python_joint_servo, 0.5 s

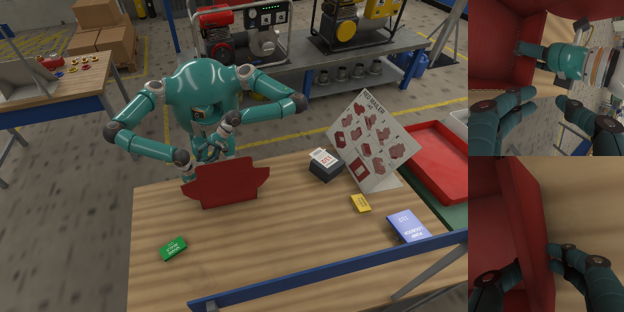R joints 108 59 -87 101 95 -67 161, 514 -112 831, 3 15 -99, -11 -98 -15, 5, tips 0 -14 145, 12 7 144, -12 10 144. L joints 100 56 -66 122 -103 48 18, 449 -68 962, 20 -70 -68, 17 -66 73, 24, tips 0 21 146, 12 -20 146, -12 -20 147. Torso joints 407. Base. Camera 1245 -23 1812, -67 8 -73, 20 98 -8
right.servo_j([1.880, 1.032, -1.522, 1.766, 1.658, -1.177, 2.809])
right.gripper.move(0.005)
right.move_thumb(0.000, -0.014, 0.145)
right.move_index(0.012, 0.007, 0.144)
right.move_middle(-0.012, 0.010, 0.144)
left.servo_j([1.749, 0.983, -1.144, 2.134, -1.795, 0.837, 0.312])
left.gripper.move(0.024)
left.move_thumb(0.000, 0.021, 0.146)
left.move_index(0.012, -0.020, 0.146)
left.move_middle(-0.012, -0.020, 0.147)
torso.move(0.407)
base.move(0.000, 0.000, 0.000)

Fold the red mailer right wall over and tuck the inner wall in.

right.servo_j([1.876, 1.029, -1.523, 1.765, 1.656, -1.174, 2.809])
right.gripper.move(0.024)
right.move_thumb(0.000, -0.023, 0.145)
right.move_index(0.012, 0.020, 0.146)
right.move_middle(-0.012, 0.019, 0.146)
